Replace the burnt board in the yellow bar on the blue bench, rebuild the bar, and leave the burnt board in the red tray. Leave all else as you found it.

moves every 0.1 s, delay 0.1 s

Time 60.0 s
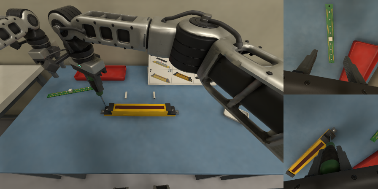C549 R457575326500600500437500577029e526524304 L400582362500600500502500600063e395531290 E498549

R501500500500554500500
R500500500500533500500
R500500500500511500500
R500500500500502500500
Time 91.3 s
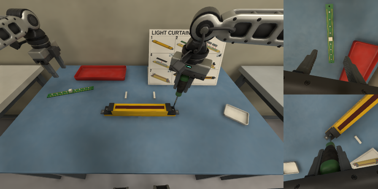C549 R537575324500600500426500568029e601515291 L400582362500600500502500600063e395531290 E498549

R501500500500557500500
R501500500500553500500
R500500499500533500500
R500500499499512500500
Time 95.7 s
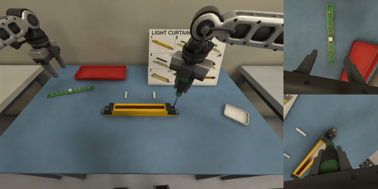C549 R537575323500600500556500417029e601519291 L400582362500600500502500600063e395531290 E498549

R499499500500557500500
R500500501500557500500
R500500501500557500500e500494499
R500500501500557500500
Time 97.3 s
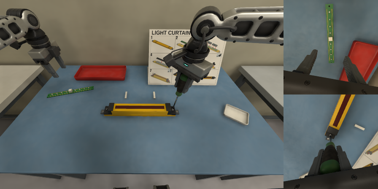C549 R537575324500600501461499592029e601513290 L400582362500600500502500600063e395531290 E498549

R500500499500534500500
hold
hold
hold
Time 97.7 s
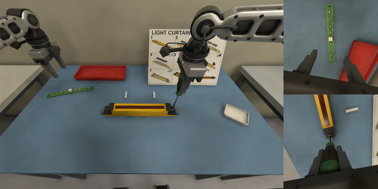C549 R537575324500600501501499600029e601513290 L400582362500600500502500600063e395531290 E498549

R501503500
R501505500
R500505500
R500503500500497500500
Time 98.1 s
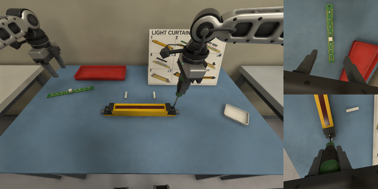C549 R537577324500600500500500600029e601513290 L400582362500600500502500600063e395531290 E498549

R500501500500477500500
R500501500500454500500e499502501
R499501500500444500500
R499501500500443500500
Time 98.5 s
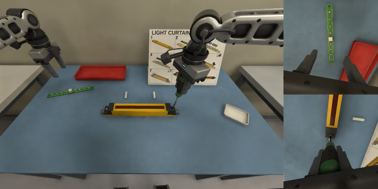C549 R537577324500600501438500579029e601514291 L400582362500600500502500600063e395531290 E498549

R499501500499443500500
R499501500499442500500e500503501
R499501499500442500500
R499501499500443500500
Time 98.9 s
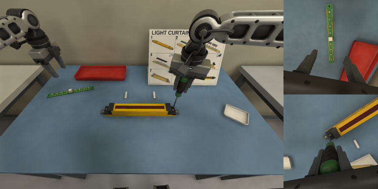C549 R537577324500600501400500504029e601516291 L400582362500600500502500600063e395531290 E498549

R500501499499443500500e499502501
R500501499499442500500
R500501499500442500500
R500501499500442500500
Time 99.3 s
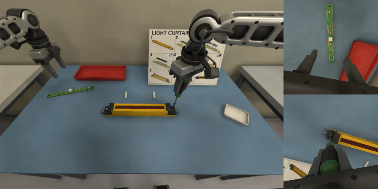C549 R537577324500600500425500434029e601517291 L400582362500600500502500600063e395531290 E498549

R501501499500443500500e500502500
R501501499500443500500
R501501499500442500500
R501501499500442499500
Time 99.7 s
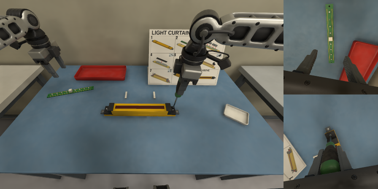C549 R537577323500600500512500401029e602519291 L400582362500600500502500600063e395531290 E498549

R501501500500443499500e501502500
R501501500499443500500
R502501500499442500500
R501501500500442500500e500502500
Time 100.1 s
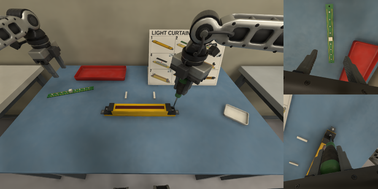C549 R537577323500600500577500437029e602520291 L400582362500600500502500600063e395531290 E498549

R501501500500443500500
R501500501500447500500
R501498501500468500500
R500496500
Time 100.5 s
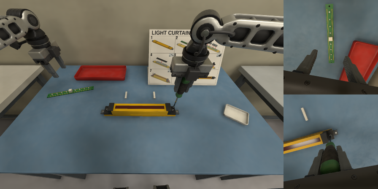C549 R537576323500600500600500502029e602521291 L400582362500600500502500600063e395531290 E498549

R500495500500500499500
R500496500500505499500
R500498500500525500500e500494499
R499499500500546500500
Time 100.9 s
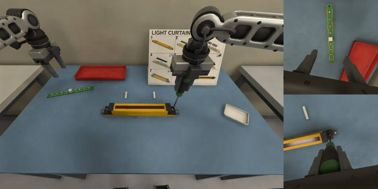C549 R537575323500600500599500486029e602519291 L400582362500600500502500600063e395531290 E498549

R499499499500555500500
R499500500500556500500
R499500500501557500500
R499500500501557500500e499495500
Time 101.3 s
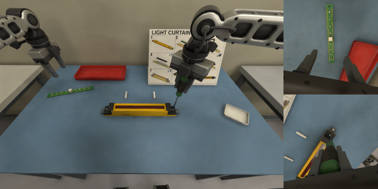C549 R537575323500600500546500411029e601519291 L400582362500600500502500600063e395531290 E498549

R499500500500557500500
R499500501500557500500
R500500501500557500500
R500499501501557500500e500495499
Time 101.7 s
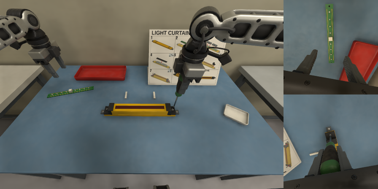C549 R537575323500600500474500404029e601518291 L400582362500600500502500600063e395531290 E498549

R500499501500557500500
R499500501500557500500
R500501501500557500500
R501500501500557500500e499494499
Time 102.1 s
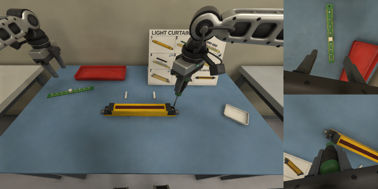C549 R537575324500600500410500457029e601516291 L400582362500600500502500600063e395531290 E498549

R501499500500558500500
R500499500500558500500
R500500500500557499500
R501500501500557499500
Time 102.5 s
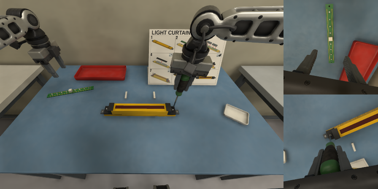C549 R537575324500600500409500541029e601514291 L400582362500600500502500600063e395531290 E498549

R501499500500557500500e500493498
R501499500500557500500
R501499499500557500500
R501500500500553500500
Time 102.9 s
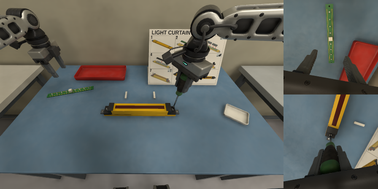C549 R537575324500600500472500596029e601512290 L400582362500600500502500600063e395531290 E498549

R501500500500533500500
R500500500500512500500
hold
hold
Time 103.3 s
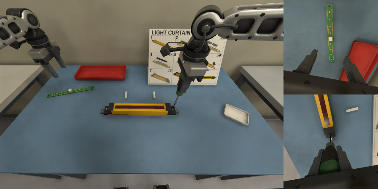C549 R537575324500600500501500600029e601512290 L400582362500600500502500600063e395531290 E498549

R500502500
R500505500
R500505499
R500503499500497500500
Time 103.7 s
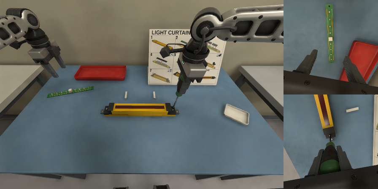C549 R537576324500600500501500600029e601512290 L400582362500600500502500600063e395531290 E498549

R500502500500477500500
R499501500500454500500e499501501
R499501500500444500500
R499501500500442500500
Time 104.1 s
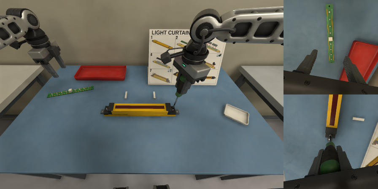C549 R537576324500600500447500585029e601513291 L400582362500600500502500600063e395531290 E498549

R499501500500442500500
R500501500499443500500e500503501
R500501500499443500500
R500501499500442500500
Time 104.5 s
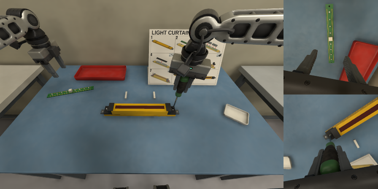C549 R537577324500600500400500504029e601515291 L400582362500600500502500600063e395531290 E498549

R500501499500442500500
R500501499500443500500e499503501
R500501499499443500500
R500501499500442500500
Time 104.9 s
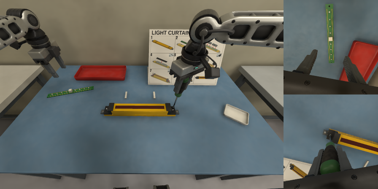C549 R537577324500600500432500427029e601517291 L400582362500600500502500600063e395531290 E498549

R500501499500442500500e501503500
R501501499500442500500
R501501500500443500500
R501501500500443499500e500500500
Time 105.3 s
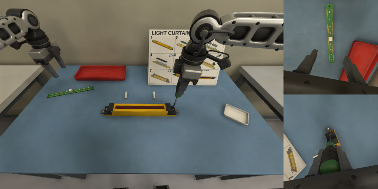C549 R537577323499600500502500400029e602518291 L400582362500600500502500600063e395531290 E498549

R501501500500442499500
R501501500500442500500
R501501500500443500500
R501501500500443500500
